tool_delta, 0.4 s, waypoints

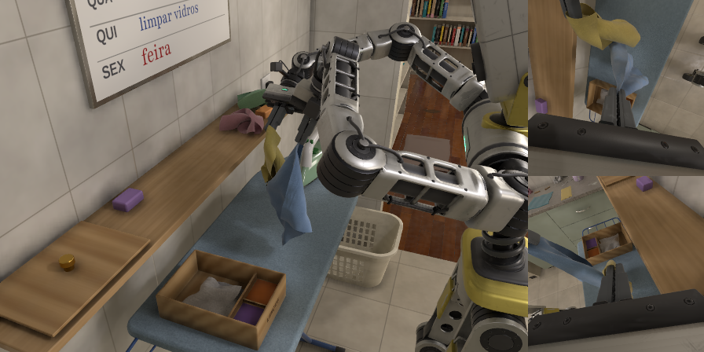R 8 456 1040, -44 57 -69, -84 0 54, 2. L 78 421 903, -34 93 15, 86 37 -36, 2. Base. Camera 1653, -1 50 87, 100 2 0

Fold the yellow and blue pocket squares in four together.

R500500500500500500499 L500500500500500500502
